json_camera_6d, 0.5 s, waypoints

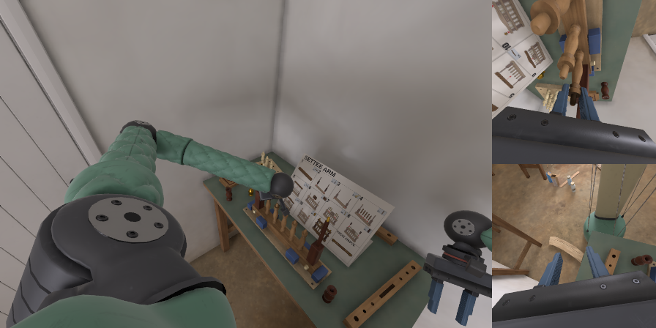R 484 358 489, -28 96 -2, -91 -26 34, 46. L 100 144 886, -9 34 94, -98 11 -13, 21. Base. Camera 834, -1 -79 -62
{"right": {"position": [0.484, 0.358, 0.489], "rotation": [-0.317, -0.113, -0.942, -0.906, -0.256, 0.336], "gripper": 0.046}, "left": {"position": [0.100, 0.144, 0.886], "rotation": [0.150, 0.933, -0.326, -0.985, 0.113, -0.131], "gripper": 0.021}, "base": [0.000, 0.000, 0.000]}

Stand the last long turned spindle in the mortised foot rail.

{"right": {"position": [0.484, 0.357, 0.490], "rotation": [-0.317, -0.113, -0.942, -0.907, -0.256, 0.335], "gripper": 0.046}, "left": {"position": [0.100, 0.156, 0.896], "rotation": [0.151, 0.931, -0.332, -0.985, 0.112, -0.132], "gripper": 0.000}, "base": [0.000, 0.000, 0.000]}
